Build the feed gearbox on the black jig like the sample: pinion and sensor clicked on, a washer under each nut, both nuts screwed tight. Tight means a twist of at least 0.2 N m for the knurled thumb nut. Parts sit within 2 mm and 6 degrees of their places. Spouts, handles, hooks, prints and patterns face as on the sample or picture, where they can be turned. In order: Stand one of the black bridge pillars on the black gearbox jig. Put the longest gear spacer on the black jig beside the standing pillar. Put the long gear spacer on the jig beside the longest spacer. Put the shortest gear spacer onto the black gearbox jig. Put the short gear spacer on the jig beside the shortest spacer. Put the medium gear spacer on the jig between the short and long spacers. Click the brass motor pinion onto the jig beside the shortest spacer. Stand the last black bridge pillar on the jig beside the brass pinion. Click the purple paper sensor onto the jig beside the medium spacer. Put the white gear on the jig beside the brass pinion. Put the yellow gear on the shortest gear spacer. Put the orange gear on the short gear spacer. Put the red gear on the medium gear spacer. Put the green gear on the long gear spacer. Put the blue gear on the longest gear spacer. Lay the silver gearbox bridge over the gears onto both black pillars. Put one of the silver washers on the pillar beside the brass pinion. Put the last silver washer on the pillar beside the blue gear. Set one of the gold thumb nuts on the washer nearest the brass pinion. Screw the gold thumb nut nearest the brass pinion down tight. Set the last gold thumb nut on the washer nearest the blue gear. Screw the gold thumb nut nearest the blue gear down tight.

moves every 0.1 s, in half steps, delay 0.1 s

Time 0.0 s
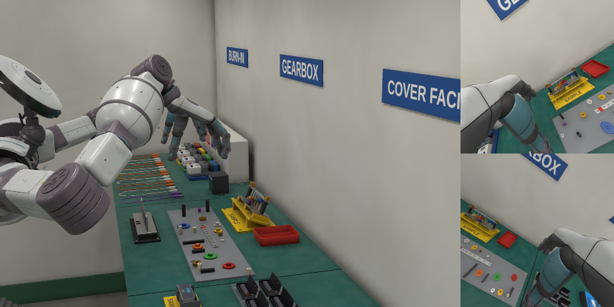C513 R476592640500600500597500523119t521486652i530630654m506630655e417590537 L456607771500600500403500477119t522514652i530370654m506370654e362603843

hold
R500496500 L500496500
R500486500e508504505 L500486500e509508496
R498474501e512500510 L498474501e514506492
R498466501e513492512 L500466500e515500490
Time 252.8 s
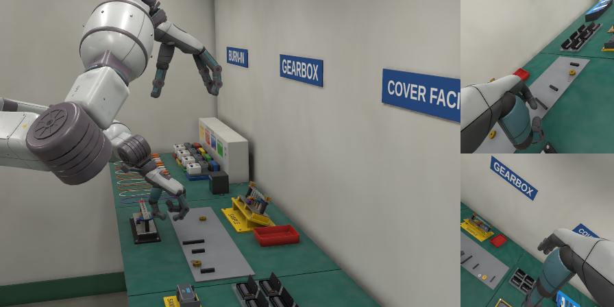C513 R471544606500600500594500534119t521486652i530630654m506630655e427555505 L449659691499600495401500517009t524463634i526421636m508446592e345591781

L549514404499498498500e583528438
L549516404e579530433
L548514407e574526431
L539514418e564524437
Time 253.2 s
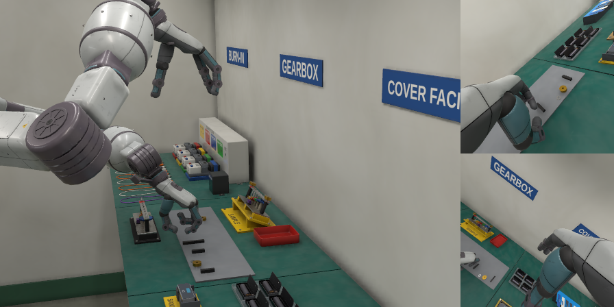C513 R471544606500600500594500534119t521486652i530630654m506630655e427555505 L460662670499600495401500516009t524463634i526421636m508446592e364597768

L534510433e550518446
L523506455
L515502471499498498500
L506502487
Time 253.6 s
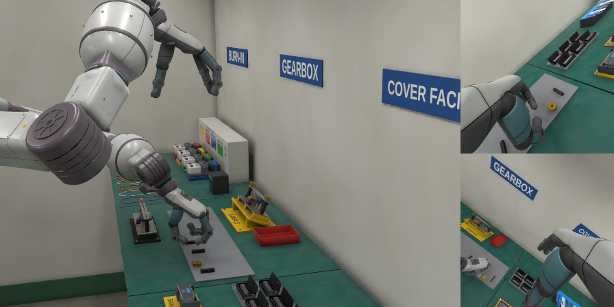C513 R471544606500600500594500534119t521486652i530630654m506630655e427555505 L468665655500600495401500516009t524463634i526421636m508446592e376601755

hold
L500500500
hold
hold
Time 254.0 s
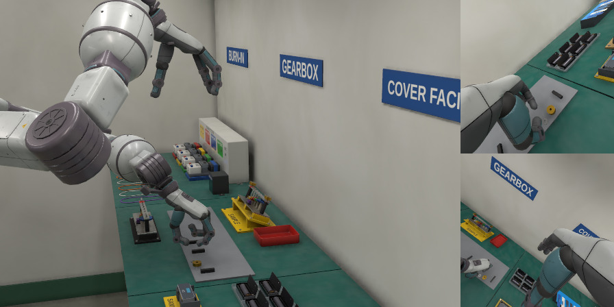C513 R471544606500600500594500534119t521486652i530630654m506630655e427555505 L469665654500600495401501515009t524463634i526421636m508446592e376602755

hold
L500508500
L500518500
L500534500501502502500
L500542500
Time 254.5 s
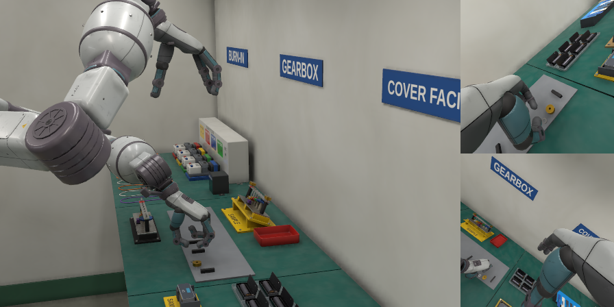C513 R471544606500600500594500534119t521486652i530630654m506630655e427555505 L469667654500600495401501515009t524463634i526421636m508446592e376603755

L500542500e500514494
L500534500
L500526500
L500518500
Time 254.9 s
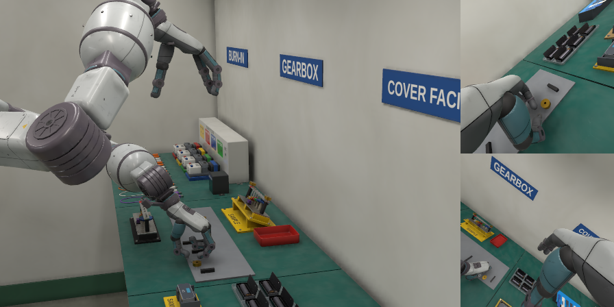C513 R471544606500600500594500534119t521486652i530630654m506630655e427555505 L469675654499600495401500516009t524463634i526421636m508446592e376606753

hold
hold
Lt500498500i500502500
Lt500495500i501505500
hold
